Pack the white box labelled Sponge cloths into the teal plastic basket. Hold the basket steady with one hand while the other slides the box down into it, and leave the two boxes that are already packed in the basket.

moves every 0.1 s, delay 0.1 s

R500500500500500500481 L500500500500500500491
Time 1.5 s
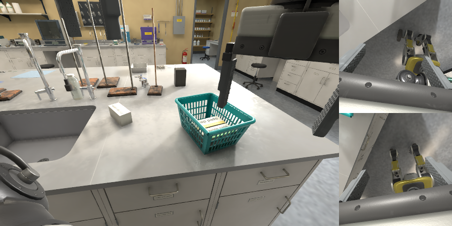C531 R534529296500600500579500439110e578486240 L468504319500600500579500439110e413478281

R501501503500501500500 L497506501502498498500e491508502
R504503507501502501465 L492514503505496495490e477521506
R505506512501503502500 L486524506507493491500e465533506
R507508515502504502481 L482533509508490489491e460542502
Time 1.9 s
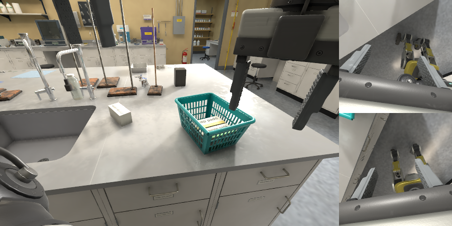C531 R535530297499600501578501438073e578486241 L466508319505600505582499442091e409481282

R508510518502505503500 L480538511508487488500e461549500
R509510519503506503500 L479539513506486489500e465553499
R509510520503506503482 L479539515505485489491e471553495
R509511520503506503500 L479540518504485489500e477547487
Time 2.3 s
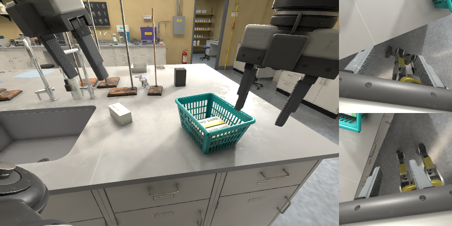C531 R538534305495600505573507432040e580489243 L457524325520597517590489458073e392502283

R509511520503507503500 L479541521504485489500e483535475
R510512521504507503500 L479543526502484489500e489523471
R511513523504507503500 L479544531500483490500
R511514525504508503500 L480544537498483491500
